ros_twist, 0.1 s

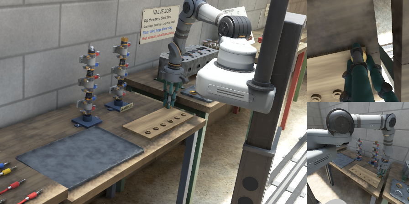R 412 -391 29, 1 -1 -100, 31 -95 1, 29. Base. Camera -172 1478 812, 31 -87 -37, -92 -38 12

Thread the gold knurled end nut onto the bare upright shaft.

twist: {linear: {x: 0.002, y: 0.007, z: 0.039}, angular: {x: 0.00, y: 0.00, z: 0.00}}
gripper: {position: 0.021}
cmd_vel: {linear: {x: 0.000, y: 0.000}, angular: {z: 0.00}}
